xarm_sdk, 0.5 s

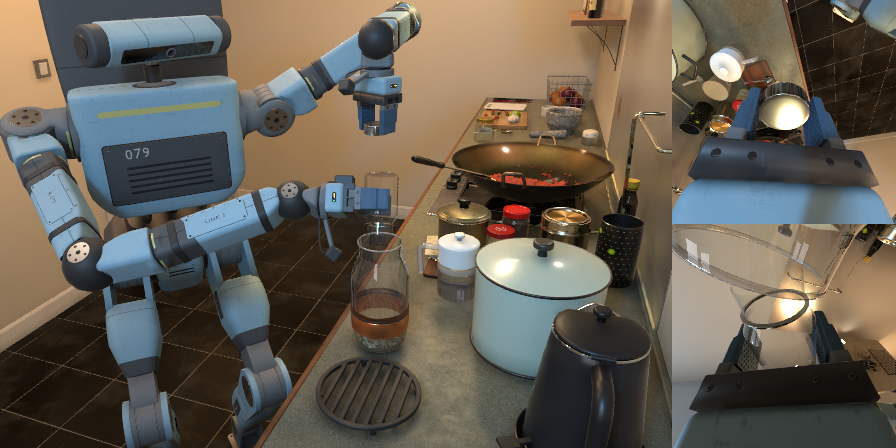R 622 320 279, 54 84 0, -73 47 -50, 63. L 448 398 380, 0 0 -100, -96 -26 0, 52. Camera 1445 -132 640, -84 36 -40, 41 91 -3
right.set_servo_cartesian([621.7, 320.0, 278.5, -89.7, 60.1, -32.5])
right.set_gripper_position(565)
left.set_servo_cartesian([447.7, 398.4, 379.8, -179.9, -0.1, -74.7])
left.set_gripper_position(469)

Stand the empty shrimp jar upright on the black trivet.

right.set_servo_cartesian([622.0, 319.0, 306.3, -92.2, 49.9, -35.0])
right.set_gripper_position(478)
left.set_servo_cartesian([447.6, 398.3, 380.0, -179.9, -0.1, -74.7])
left.set_gripper_position(380)
